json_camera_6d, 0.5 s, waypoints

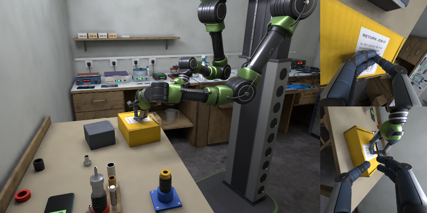R 20 -46 1082, -71 55 -43, -44 -83 -33, 13, tips 0 -16 145, 12 15 146, -12 14 146. L -109 48 1024, -31 68 66, -54 -70 47, 0, tips 0 6 145, 12 -2 145, -12 -3 145. Base. Camera 485, 0 -94 -34
{"right": {"position": [0.020, -0.046, 1.082], "rotation": [0.545, 0.042, -0.837, -0.445, -0.832, -0.331], "gripper": 0.013, "thumb": [0.000, -0.016, 0.145], "index": [0.012, 0.015, 0.146], "middle": [-0.012, 0.014, 0.146]}, "left": {"position": [-0.109, 0.048, 1.024], "rotation": [-0.784, 0.209, -0.584, -0.537, -0.700, 0.470], "gripper": 0.000, "thumb": [0.000, 0.006, 0.145], "index": [0.012, -0.002, 0.145], "middle": [-0.012, -0.003, 0.145]}, "base": [0.000, 0.000, 0.000]}

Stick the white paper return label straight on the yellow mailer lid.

{"right": {"position": [0.020, -0.046, 1.082], "rotation": [0.545, 0.042, -0.838, -0.446, -0.831, -0.332], "gripper": 0.014, "thumb": [0.000, -0.016, 0.145], "index": [0.012, 0.015, 0.146], "middle": [-0.012, 0.014, 0.146]}, "left": {"position": [-0.075, 0.040, 1.039], "rotation": [-0.781, 0.209, -0.588, -0.540, -0.700, 0.468], "gripper": 0.000, "thumb": [0.000, 0.005, 0.144], "index": [0.012, -0.004, 0.146], "middle": [-0.012, -0.004, 0.146]}, "base": [0.000, 0.000, 0.001]}
